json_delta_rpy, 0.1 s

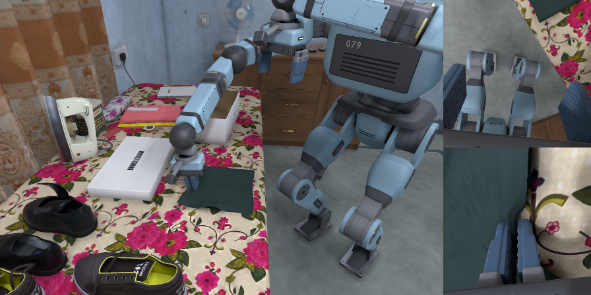R 777 -163 774, -8 9 -99, 63 -76 -13, 6. L 599 -8 1139, 0 0 -100, 0 -100 0, 94. Camera 1152 438 1349, -54 -66 -53, -77 63 0

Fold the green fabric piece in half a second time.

{"right": {"position": {"x": -1.1, "y": 1.6, "z": 5.1}, "rotation": {"roll": -1.0, "pitch": -0.8, "yaw": 0.0}, "grip": 0.05}}
